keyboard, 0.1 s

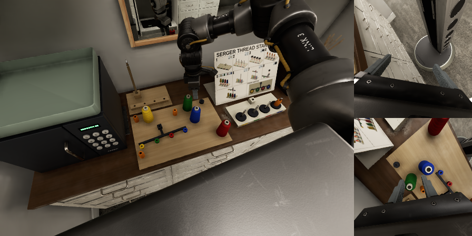R 93 543 499, 18 98 -1, -10 0 -99, 44. L -214 712 -78, 65 75 17, -39 51 -77, 110. Base. Head -22 57. Camera 1622, 0 84 54, 100 0 0

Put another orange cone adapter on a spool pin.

R> a21 f9 s3 e1
